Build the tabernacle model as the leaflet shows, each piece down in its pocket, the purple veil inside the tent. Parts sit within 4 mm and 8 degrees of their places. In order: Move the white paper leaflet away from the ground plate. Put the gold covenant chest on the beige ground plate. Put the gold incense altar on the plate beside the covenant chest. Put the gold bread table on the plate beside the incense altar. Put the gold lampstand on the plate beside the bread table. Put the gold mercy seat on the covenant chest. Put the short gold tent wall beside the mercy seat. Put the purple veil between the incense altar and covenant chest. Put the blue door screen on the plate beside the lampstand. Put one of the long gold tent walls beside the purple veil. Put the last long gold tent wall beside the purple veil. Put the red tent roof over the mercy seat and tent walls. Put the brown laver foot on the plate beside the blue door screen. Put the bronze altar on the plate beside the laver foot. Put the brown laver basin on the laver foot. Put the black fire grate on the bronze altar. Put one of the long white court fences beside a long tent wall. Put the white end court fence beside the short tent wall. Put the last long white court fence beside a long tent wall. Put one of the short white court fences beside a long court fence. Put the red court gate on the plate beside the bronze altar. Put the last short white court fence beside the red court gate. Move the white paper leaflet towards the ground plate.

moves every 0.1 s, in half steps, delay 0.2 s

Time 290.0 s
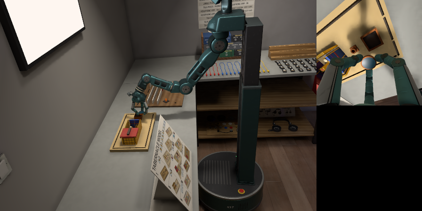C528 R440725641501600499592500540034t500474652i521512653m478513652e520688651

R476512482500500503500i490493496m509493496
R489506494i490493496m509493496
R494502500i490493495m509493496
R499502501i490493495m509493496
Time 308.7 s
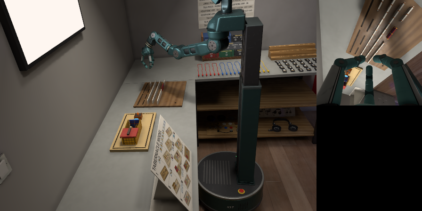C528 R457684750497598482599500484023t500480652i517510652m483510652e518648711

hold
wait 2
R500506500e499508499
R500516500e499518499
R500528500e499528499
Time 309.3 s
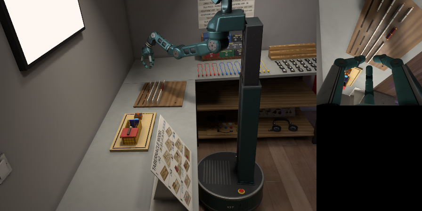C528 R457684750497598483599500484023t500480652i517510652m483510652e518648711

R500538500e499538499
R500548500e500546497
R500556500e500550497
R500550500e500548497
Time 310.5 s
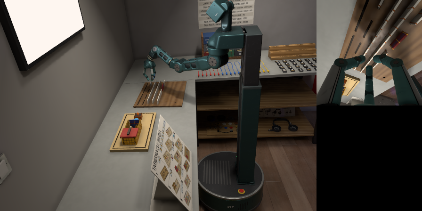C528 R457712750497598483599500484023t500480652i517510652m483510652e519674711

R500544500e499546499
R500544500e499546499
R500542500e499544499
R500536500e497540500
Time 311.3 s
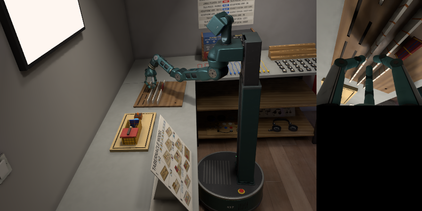C528 R457729750497598483599500484023t500480652i517510652m483510652e518693711

hold
hold
hold
R501508499501502499500
R503516497
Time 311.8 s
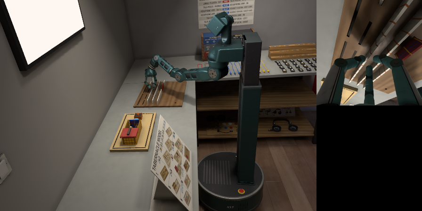C528 R457729750497598483599500484023t500480652i517510652m483510652e518693711

R500524497
R500528500
R501526499
R501520499
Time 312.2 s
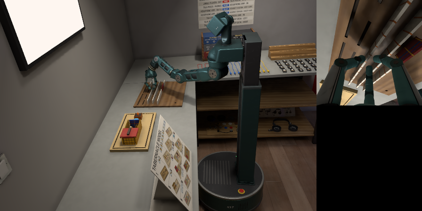C528 R457732750497599483599500483023t500480652i517510652m483510652e519696711

R500512500
R500510500
hold
hold
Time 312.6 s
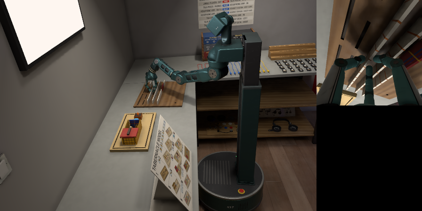C528 R457736749498599483599500483023t500480652i517510652m483510652e519698710

hold
Rt500505500i496498500m504498500
hold
Rt500505500i496498500m504498500
Rt500505500i496498500m504498500
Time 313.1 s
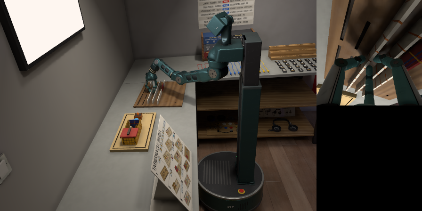C528 R457737750498599483599500483021t500481652i517510652m484509652e519698710

Rt500505500i496498500m504498500
Rt500500499i496498500m504497500
Rt500499500i499500500m505497500
Rm506497499
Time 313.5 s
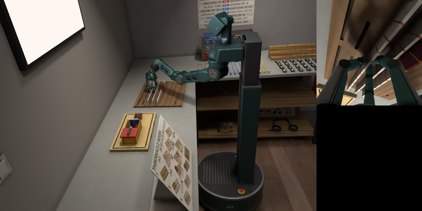C528 R457737750497599483599500483011t500487653i512507653m488507653e519698710

Rm506497499
Rt500504498i496498498m505497497
Rt500510495i489493494m511494493
Rt500516492i483490489m517490488
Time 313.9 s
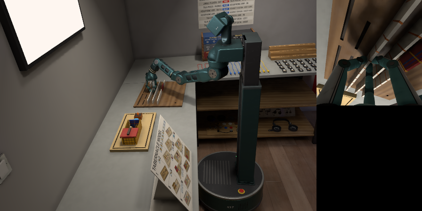C528 R457737749497599483599500483009t500485653i511507653m492505653e519698710

Rt500517491i483490489m518489487
Ri485491490
hold
hold
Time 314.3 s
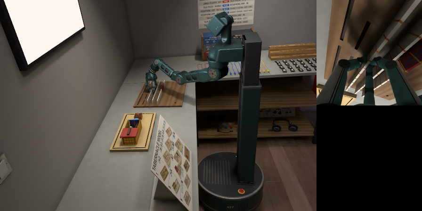C528 R457737750498599483599500483002t500486653i506504650m494504652e519698710

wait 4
R501492499
R501486499
R500478500
R500476500
R500476500
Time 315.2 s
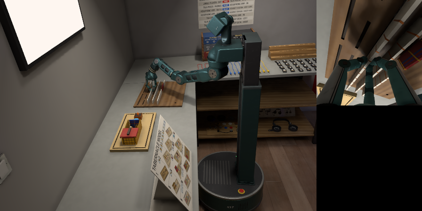C528 R457735749497599483599500483002t500486653i506504650m494503652e519698710

R500480500
R500486500
R501490499
hold
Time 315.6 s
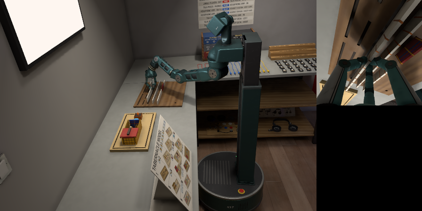C528 R457731750497599483599500483002t500486653i506504650m494503652e519695711

hold
hold
hold
R499480499500498500500
R495460497501492501500
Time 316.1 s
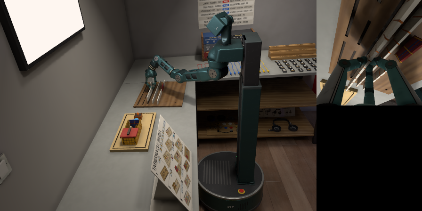C528 R457730749498599483599500483002t500486653i506504650m494503652e518695711

R488442492504476504500
R483436483507460507500
R476440479508450509500
R472450474508444509500
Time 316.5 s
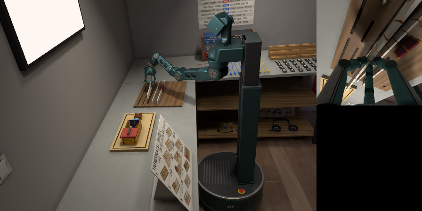C528 R456723749498599484600501492002t500486653i506504650m494503652e517690712

R471460470508442509500
R472466469508442509500
R476472467507442507500
R481476461508442506500
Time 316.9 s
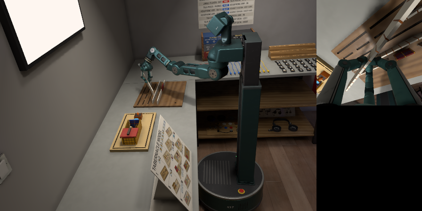C528 R450712743496599489595507532002t500486653i506504650m494503652e513677711

R487480455508442506500
R490484450508442506500
R493486447508442506500
R493490447510444505500
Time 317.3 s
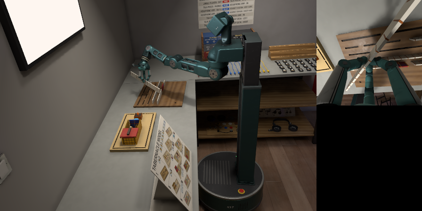C528 R446707735495600494571508569002t500486653i506504650m494503652e510664708

R484490455509452508500
R471492461511458512500
R457490461515458516500
R445490456520454522500
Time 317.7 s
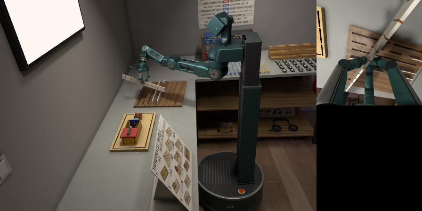C528 R443704725491600498537505593002t500486653i506504650m494503652e506664703

R438492454524452524500
R439496455527452521500
R444494458527452519500
R451494460529452517500
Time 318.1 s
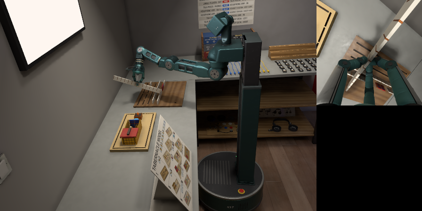C528 R431703716476597507504494600002t500486653i506504650m494503652e501662696

R456496462530450516500
R458500465530450513500
R462500467533452511500
R468498470534452508500
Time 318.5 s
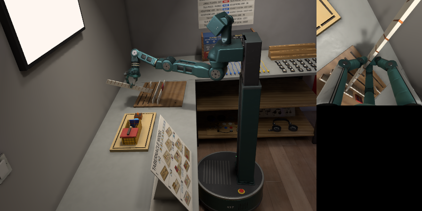C528 R420702707459590515471471591002t500486653i506504650m494503652e496660688

R474500470532450506500
R478498472532450503500
R480502472533452501500
R482500471533452498500
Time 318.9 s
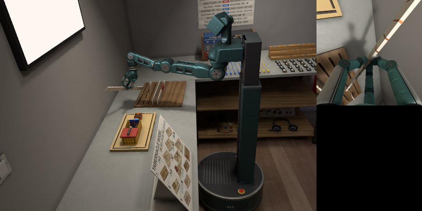C528 R412701701447583519444449565002t500486653i506504650m494503652e493660680

R488502471532450493500
R492502470530450492500
R496502469529450490500
R499506469529450488500
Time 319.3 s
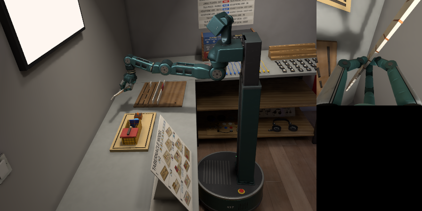C528 R408702695441579517425439526002t500486653i506504650m494503652e491659673

R502506466529450485500
R507506462527450482500
R510506459525452480500
R514508458524452479500
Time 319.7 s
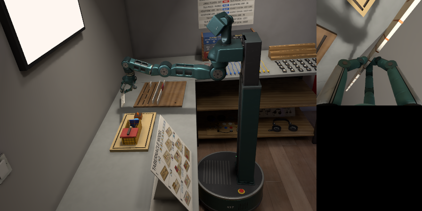C528 R408703688443581512418445483002t500486653i506504650m494503652e490661666

R517510453521450476500
R517510450520450474500
R522510446519450473500
R526512442515450471500
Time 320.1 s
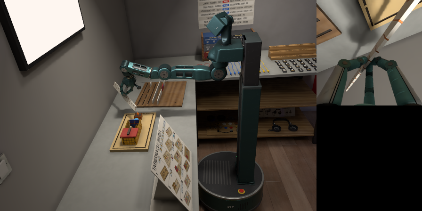C528 R411705678453588507424465445002t500486653i506504650m494503652e489663659

R528516438510452469500
R529516437510452469500
R531516435506450471500
R527516436503452473500
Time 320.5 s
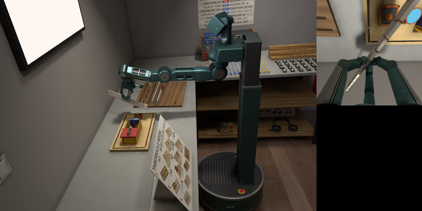C528 R416708666471596503446486417002t500486653i506504650m494503652e488663650

R506514447503452482500
R486512454502448493500
R476512457501444499500
R472514456501442501500
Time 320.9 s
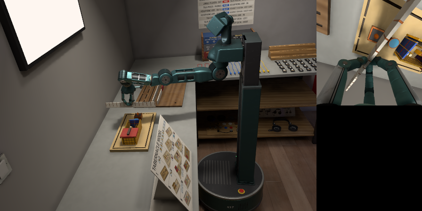C528 R421712653489599500478498402002t500486653i506504650m494503652e489663642

R467514454500442503500
R469516453500442503500
R470514454500440503500
R472514456500440503500
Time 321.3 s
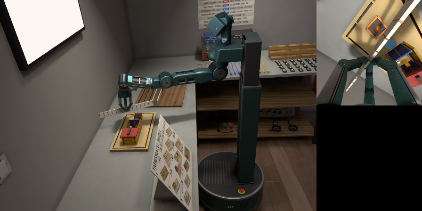C528 R416715643491599496521498402002t500486653i506504650m494503652e489668638

R473516457500442503500
R476518457498442504500
R481520461497442505500
R487524464497440505500
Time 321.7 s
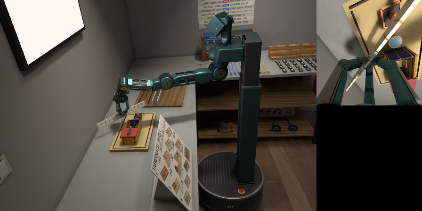C528 R410719633492599493561499421002t500486653i506504650m494503652e490669636

R492524467497440505500
R495524470497442505500
R499526474497448505500
R500528479497458505500
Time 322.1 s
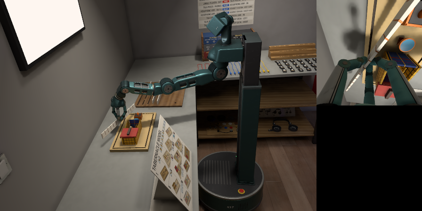C528 R407724625494599488590500456002t500486653i506504650m494503652e490678636

R499524487497472503500
R499516493499484501500
R500508497499494501500
R500504500
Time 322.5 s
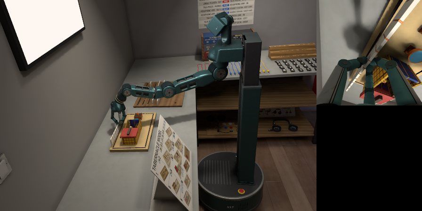C528 R407730620495599484599503486002t500486653i506504650m494503652e491684637

hold
hold
hold
hold
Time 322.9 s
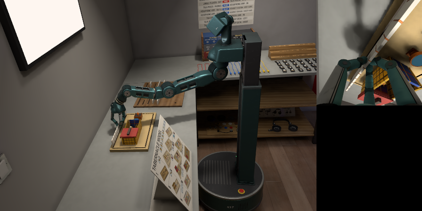C528 R407731620495598484599503488002t500486653i506504650m494503652e491685638

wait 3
R501502499500498503500
R503506500500498506500
R503508500
R500508500
R500508500
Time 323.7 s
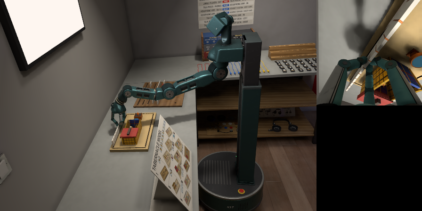C528 R407732620493598483599505489002t500486653i506504650m494503652e492689638

R500510500
R500510500
R500510500
R500508500
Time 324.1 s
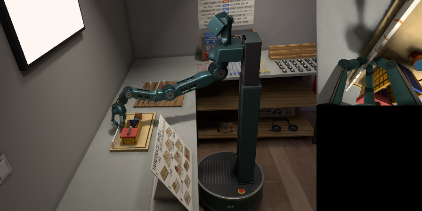C528 R407734620493598483599506489002t500486653i506504650m494503652e493690638

R500508500
R501506501
hold
R500502500
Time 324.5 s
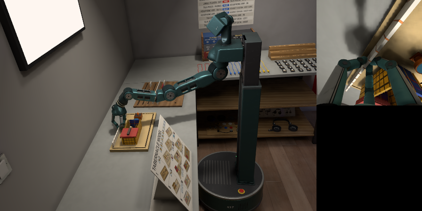C528 R407736619493598483599506489002t500486653i506504650m494503652e493691638

R500502500
hold
Rt500508496i492496495m509495494
Rt500499500i499500500m501500500
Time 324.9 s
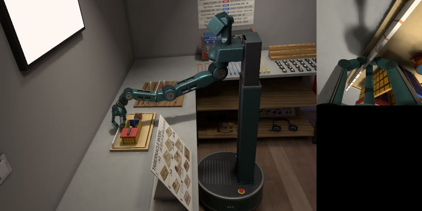C528 R407736620492598483599506489002t500486653i506504650m494503652e493691638

Ri501500500m499500500
Rt500499500i501501500m499501500
Rt500499500i502501500m498501500
Rt500498500i502501500m498501500
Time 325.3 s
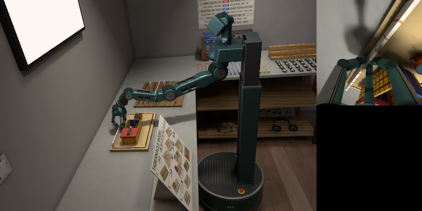C528 R407736620493598483599506489005t500484653i507504651m493504652e493691638

Rt500493499i508505501m490506500
Rt500494499i508505501
Rt500498499i507504501m493504500
Rt500502500
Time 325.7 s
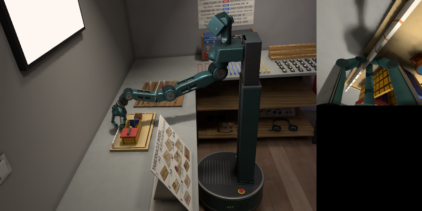C528 R407736620493598483599505489012t500481653i510506651m489506652e493691638

Ri502501501
R500500500
hold
hold
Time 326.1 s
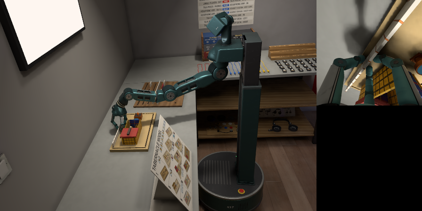C528 R407736620493598483599506489024t500480652i518510652m483510652e493691638

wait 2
R500492500e503494500
R500480500e503482500
R500468500e501470499
R500458500e500464500
R500456500e500464500
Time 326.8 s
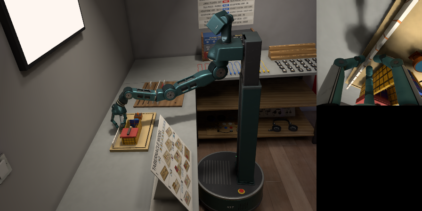C528 R407734620493598483599506489024t500480652i518510652m483510652e493689638

R500462500e501468499
R500470500e501470499
R500472500e503470500
R500468500e501468499
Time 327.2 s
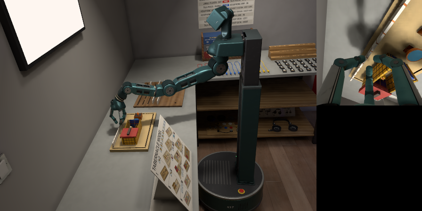C528 R407725620492598483599506489024t500480652i518510652m483510652e493682638

R500470500e503470500
R500472500e503470500
R500470500e503470500
R500470500e503472500
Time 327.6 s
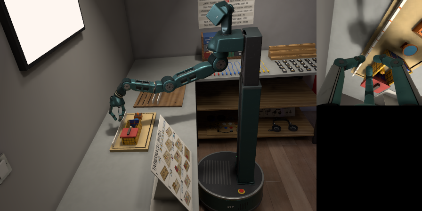C528 R407718619492598483599506489024t500480652i518510652m483510652e493675638

R500472500e503472500
R500470500e503470500
R500468500e503468500
R500466500e503468500
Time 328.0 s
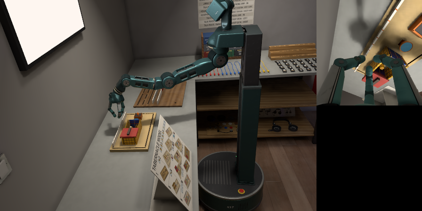C528 R407712619493598483599506489024t500480652i518510652m483510652e493669638

R500468500e503470500
R500470500e503470500
R500470500e503470500
R500470500e503470500
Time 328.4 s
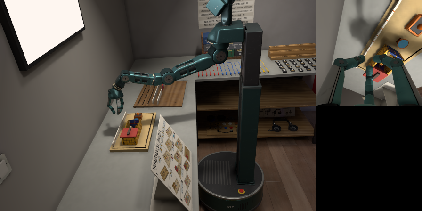C528 R407705619493598483599506489024t500480652i518510652m483510652e493662638

R500474500e503472500
R500482500e506474500
hold
hold
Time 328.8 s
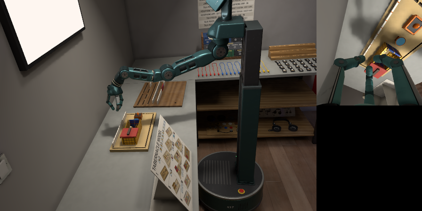C528 R407699619493598483599506489024t500480652i518510652m483510652e493655638

hold
hold
R500498500
R504500507500502500500
R511504522500508497500
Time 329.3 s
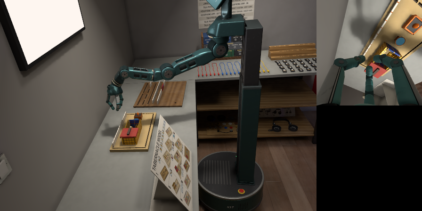C528 R407699619493598483599506489024t500480652i518510652m483510652e493654638

R522510540502514493500
R533516559503518492500
R541518573505522490500
R549518582505526490500
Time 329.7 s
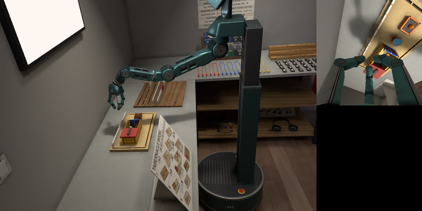C528 R409700624494599484599503484024t500480652i518510652m483510652e494658640

R554516586505528490500
R557518586505528490500
R556516584505528490500
R557516583505528493500
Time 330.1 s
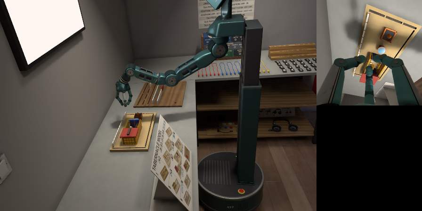C528 R420704641497599488594498466024t500480652i518510653m483510652e499670646

R559518584506528495500
R560518583506528495500
R560518583506528495500
R559520582504530496500
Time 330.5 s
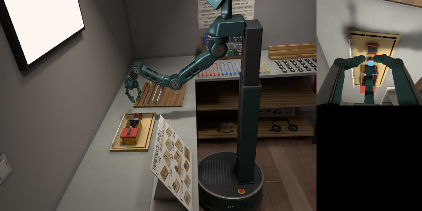C528 R432707659499600492584496446024t500480652i518510653m483510652e505681653

R559522582504530496500
R560522580506530498500
R559524579506530498500
R559528579504532499500
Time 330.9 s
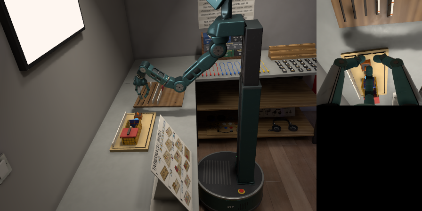C528 R445711677500600495570496429024t500480652i518510653m483510652e513688660

R559534576504532499500
R558540574504532499500
R551544567504528499500
R538544552504522499500
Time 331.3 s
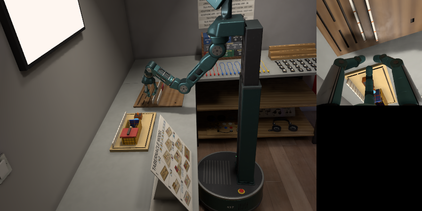C528 R458718694500600498552498414024t500480652i518510653m483510652e521695666

R524538533501514499500
R512526516501508499500
R504514504
R501506499
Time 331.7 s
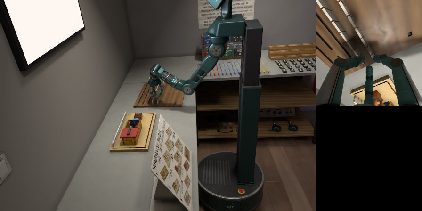C528 R467727706500600500536500407024t500480652i518510653m483510652e528699669

hold
R500500500
hold
hold
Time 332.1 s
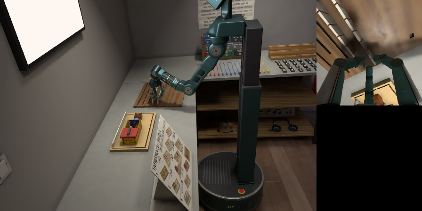C528 R468729707500600500535500406024t500480652i518510653m483510652e529700669

R500508500
R500518500
R500524500499500501500
R500528500
R500524500
